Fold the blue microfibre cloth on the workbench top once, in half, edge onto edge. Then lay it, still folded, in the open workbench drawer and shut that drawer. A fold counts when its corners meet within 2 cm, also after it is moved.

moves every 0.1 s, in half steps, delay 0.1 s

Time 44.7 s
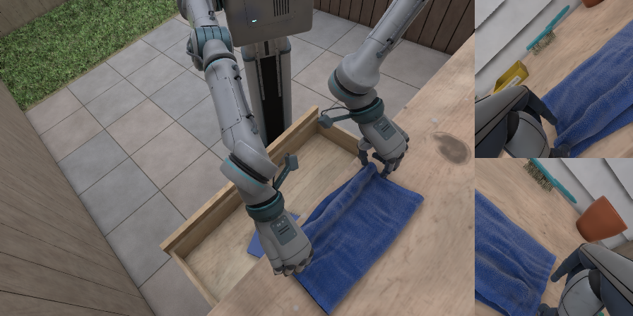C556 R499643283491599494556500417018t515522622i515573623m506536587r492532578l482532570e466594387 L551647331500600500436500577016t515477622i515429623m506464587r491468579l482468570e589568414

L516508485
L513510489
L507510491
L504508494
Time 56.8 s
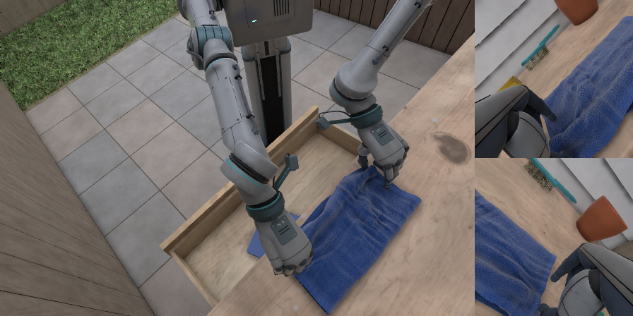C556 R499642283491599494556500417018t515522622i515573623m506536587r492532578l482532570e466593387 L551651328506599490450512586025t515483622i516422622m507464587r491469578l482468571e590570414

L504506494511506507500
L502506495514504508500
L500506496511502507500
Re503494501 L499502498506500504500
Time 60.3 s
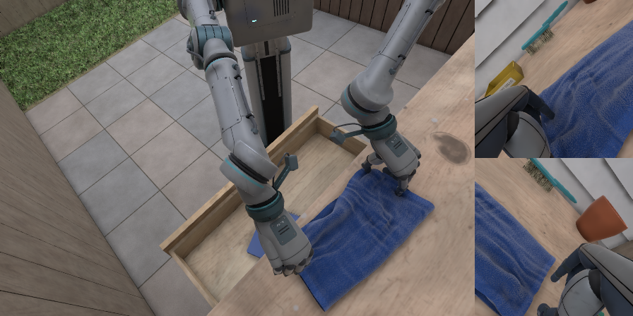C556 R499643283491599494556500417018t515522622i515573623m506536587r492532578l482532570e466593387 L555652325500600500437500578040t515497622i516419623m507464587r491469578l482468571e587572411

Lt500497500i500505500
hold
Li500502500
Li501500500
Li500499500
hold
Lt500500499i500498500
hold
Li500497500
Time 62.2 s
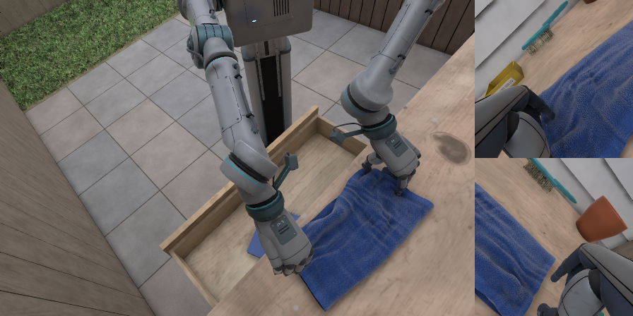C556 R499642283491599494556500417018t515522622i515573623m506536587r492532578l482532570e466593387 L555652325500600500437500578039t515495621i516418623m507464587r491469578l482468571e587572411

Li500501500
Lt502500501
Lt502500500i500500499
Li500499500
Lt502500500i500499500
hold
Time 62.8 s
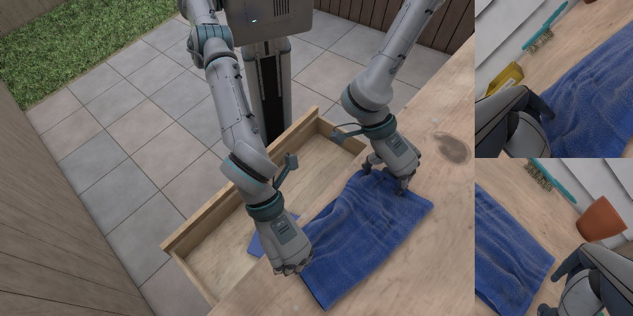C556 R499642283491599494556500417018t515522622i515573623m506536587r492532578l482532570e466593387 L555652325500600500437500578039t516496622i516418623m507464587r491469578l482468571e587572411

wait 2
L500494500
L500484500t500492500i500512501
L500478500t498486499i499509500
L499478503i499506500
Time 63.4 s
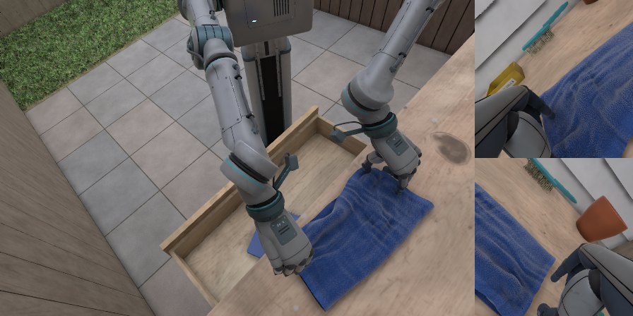C556 R499643283491599494556500417018t515522622i515573623m506536587r492532578l482532570e466593387 L555651325500600500437500578037t518494622i516420623m507464587r491469578l482468571e587571412

L499482503500502500500t498491500i499502500
L499488503t499495500
L499492503500502500500t499495500
Re503494501 L500492504t500505500i500502500m500500499r500500499l501500500
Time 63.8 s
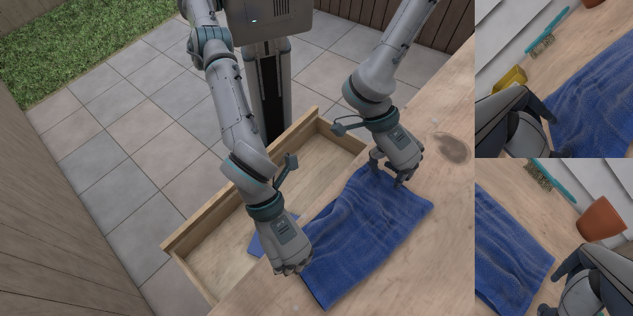C556 R499642283491599494556500417018t515522622i515573623m506536587r492532578l482532570e466594387 L555647326500600500438500578020t515481622i515427623m507464587r491469578l482468571e588570413

L500492504500502500500t500498500i501500500m499500500
L500492504
L499492503i500499500
L499492503500502500500i500502500
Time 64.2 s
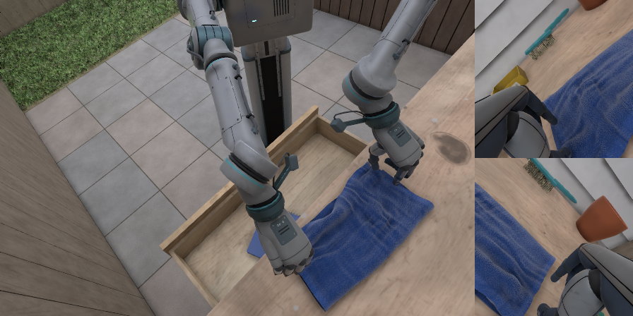C556 R499642283491599494556500417018t515522622i515573623m506536587r492532578l482532570e466593387 L555645326500600500439500579018t515479622i515428623m506464587r491469578l482468570e589568414

L498492505
L498492505500502500500
L499494503i500502500
L501496502
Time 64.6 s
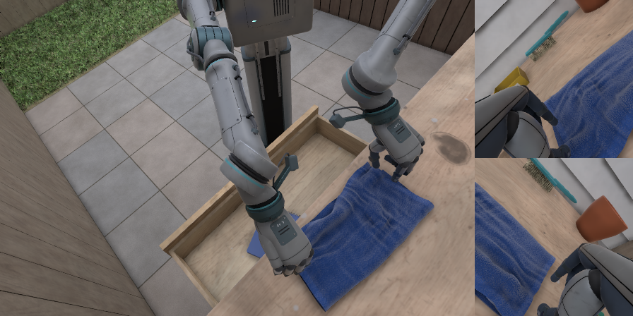C556 R499642283491599494556500417018t515522622i515573623m506536587r492532578l482532570e466594387 L554644327500600500440500580015t515478622i516430623m506464587r491469578l482468570e589567415

Li500502500
L500498500
Li500497500
hold
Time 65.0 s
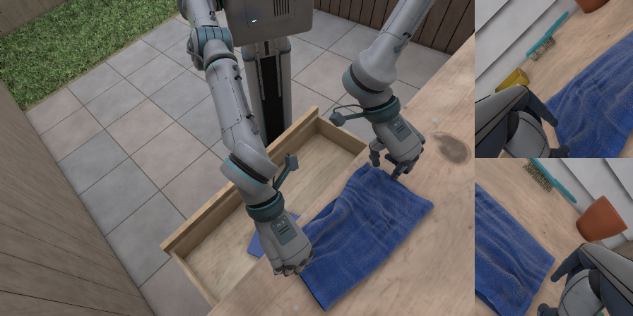C556 R499643283491599494556500417018t515522622i515573623m506536587r492532578l482532570e466594387 L554643328500600500440500580014t515477622i516432623m506464587r491469578l482468570e589567415

Lt500495500i500502500
L499502503500502500500
L495506504t500495500
L492508507497502499500t500499500i500503500m501500499e505506502
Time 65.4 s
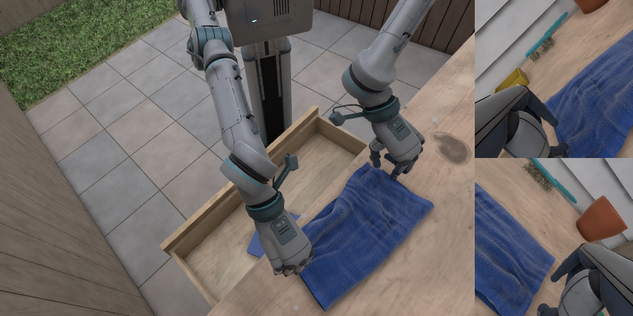C556 R499643283491599494556500417018t515522622i515573623m506536587r492532578l482532570e466594387 L554643328500600500441500580010t515473622i516433623m506464587r491469578l482468570e590567415

Re503494501 L490512512497504497500t500499500i499500500m501500500
L488512513497506497500
L488512513497506499500
L491516510497504499500
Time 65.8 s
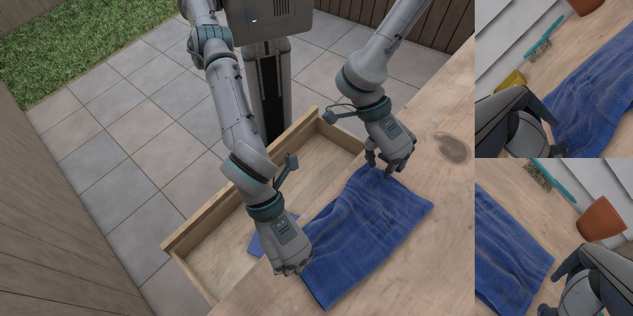C556 R499642283491599494556500417018t515522622i515573623m506536587r492532578l482532570e466593387 L552645330502600498443503582008t515472622i515434623m507464587r491469578l482468570e590567415

L492522507497502499500
L495526504
Re503494501 L498528501
L500520500
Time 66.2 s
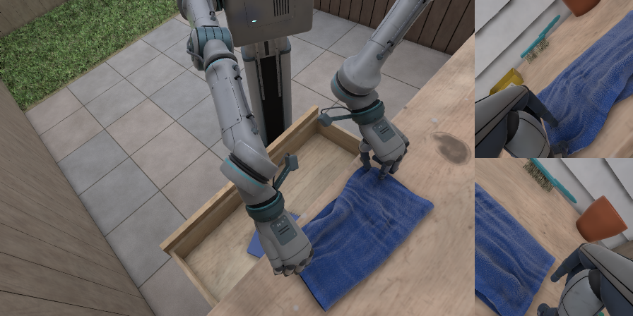C556 R499643283491599494556500417018t515522622i515573623m506536587r492532578l482532570e466594387 L551650332502600496444504583008t515472622i515433623m507464587r491469578l482468570e590569415

L500514500
hold
hold
hold
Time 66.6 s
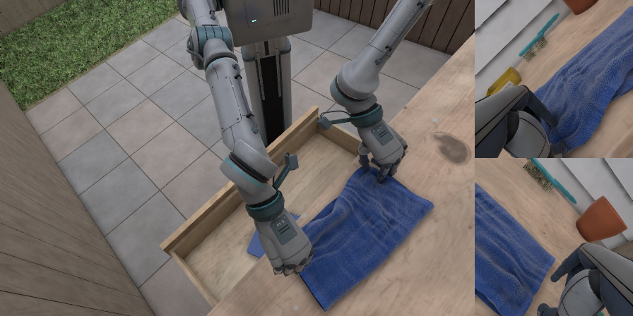C556 R499642283491599494556500417018t515522622i515573623m506536587r492532578l482532570e466593387 L551652331502600496444505583008t515472622i515433623m507464587r491469578l482468570e590570414

Lt500495500i501506499
hold
Li501504499
Lt500496500i500499500
Lt500496500
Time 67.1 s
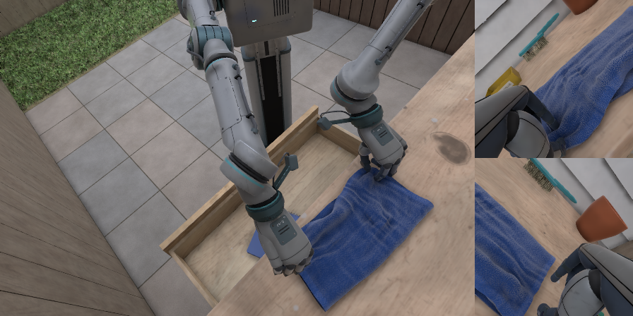C556 R499642283491599494556500417018t515522622i515573623m506536587r492532578l482532570e466593387 L551652331502600496444505583001t515467622i516438622m507464587r491469578l482468570e590570414

Lt500496500i499497501
Lt500496500i499493501
Lt500496500
Lt500496500
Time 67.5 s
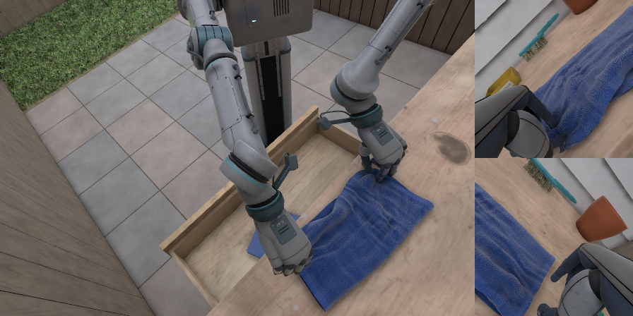C556 R499642283491599494556500417018t515522622i515573623m506536587r492532578l482532570e466593387 L551652332502600496444504583000t515463622i515434623m507464587r491469578l482468570e590570414

Lt500496500
Lt500496500
Lt500496500
L502504499t500495499
hold
Lt500494499
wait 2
Lt499494499
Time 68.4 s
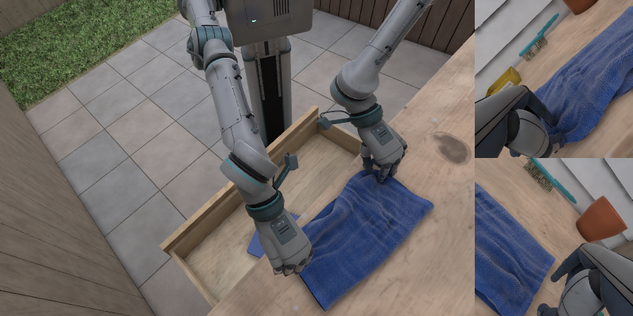C556 R499642283491599494556500417018t515522622i515573623m506536587r492532578l482532570e466594387 L551652332502600496444505583000t516460623i515431623m507463588r491469578l482468570e590570414

hold
Lt499496499i500501500
Lt500489495i501511498m500502497r500501498l500500499
Lt502481491i503520496m500502496r500501496l501501497
Lt503476487i504524493m500502496l502501496
Li503519494m500502496r500501496l502500496
Lt502476488i504520493m500502496r500501496l502500496
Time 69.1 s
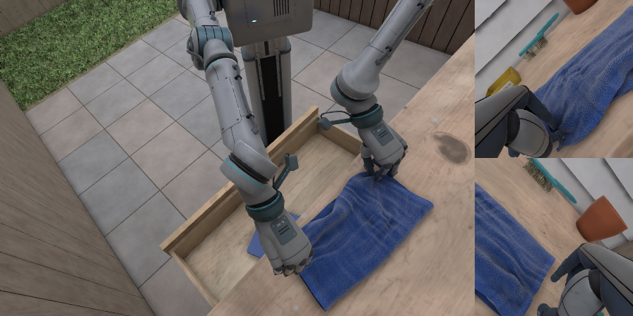C556 R499643283491599494556500417018t515522622i515573623m506536587r492532578l482532570e466594387 L551652331502600496444504583000t517456622i516440622m506462586r492469575l482469567e590570414

Li503519494m500502496r500501496l501501496
Lt501477489m500502496r500501496l501501496
Li501520493m500502496r500501496l501501496
Lt502476488i504521493m501502496r500501496
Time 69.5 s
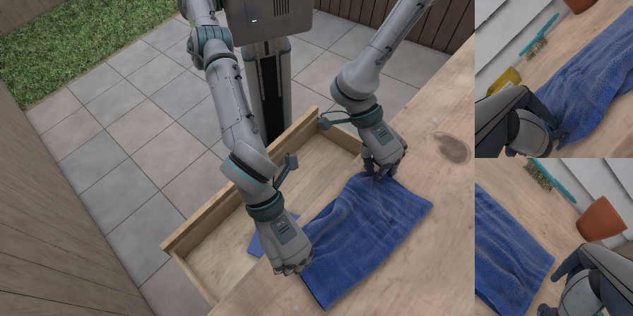C556 R499642283491599494556500417018t515522622i515573623m506536587r492532578l482532570e466594387 L551652332502600496444505583000t517455622i516440622m506463583r492471571l484470562e590570414

Lr500501496l500500498
L502496499m501501496r500501496
L502486499m500501496r500500496l500499499
Re503494501 L505476496503500501500m500501496l500499499
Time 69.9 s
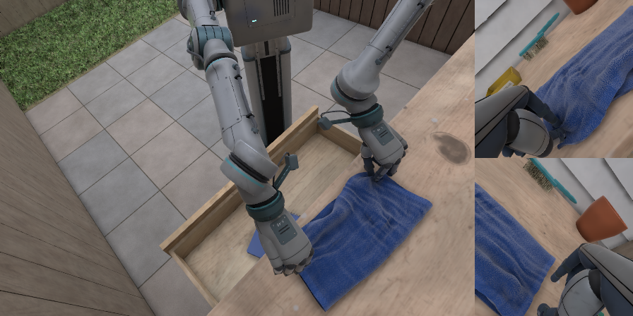C556 R499642283491599494556500417018t515522622i515573623m506536587r492532578l482532570e466594387 L551652332502600496444504583000t520455622i521439622m507464581r492472567l483470558e590570414

L511468494505500502500m500501496r500500497
L512472493505500502500m500501496r500500497
L511480496503500503500m500501496
Lm500501496r500499498
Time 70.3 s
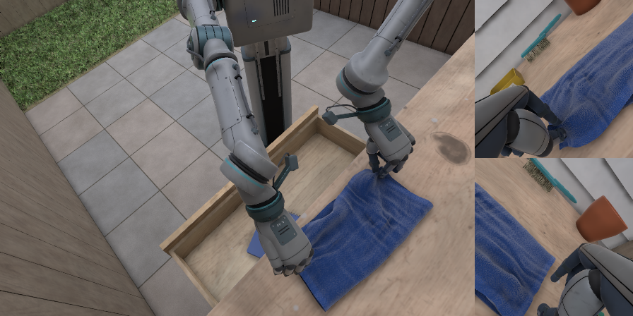C556 R499642283491599494556500417018t515522622i515573623m506536587r492532578l482532570e466593387 L553647331501600499444501583000t520455622i522439622m507465577r492472565l483469557e591568416

L501496497m500501496
hold
L500500500m500501497
L501502502l501500500
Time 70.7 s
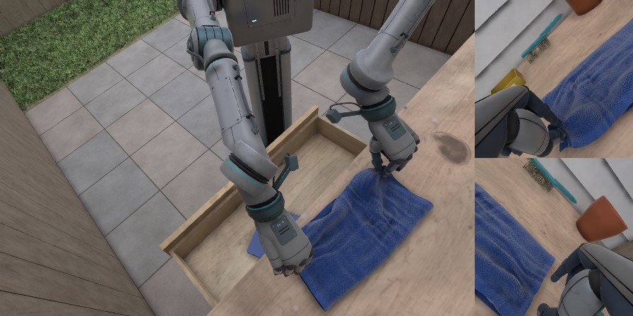C556 R499642283491599494556500417018t515522622i515573623m506536587r492532578l482532570e466594387 L553645330500600500444500583000t520455622i522439622m506466573r492471564l483469557e592568416

L500510500m501501497
L500520500
L503526497499500498500
Re504492500 L505528496497500497500m500501498
